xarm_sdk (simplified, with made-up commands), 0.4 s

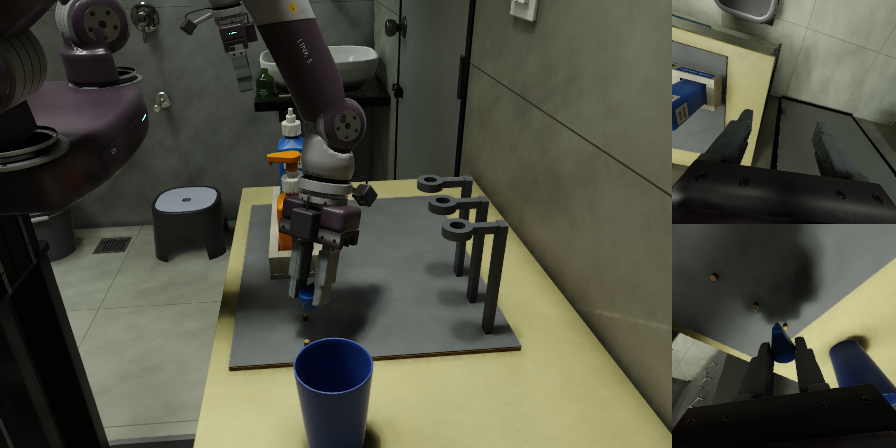R 422 -256 1008, -19 -28 -94, 81 -59 1, 28. L 305 332 1158, 14 2 -99, -9 100 1, 73. Base. Camera 423 -841 1420, 5 88 -47, 100 -7 -2
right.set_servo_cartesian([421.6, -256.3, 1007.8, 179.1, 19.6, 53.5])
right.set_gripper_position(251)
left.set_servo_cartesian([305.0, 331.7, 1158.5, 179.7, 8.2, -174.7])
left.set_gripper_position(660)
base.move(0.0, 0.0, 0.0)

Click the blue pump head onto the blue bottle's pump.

right.set_servo_cartesian([445.3, -181.4, 1068.3, 179.3, 19.9, 81.7])
right.set_gripper_position(161)
left.set_servo_cartesian([304.9, 332.9, 1158.2, 179.8, 8.2, -174.6])
base.move(0.0, -0.2, 0.0)
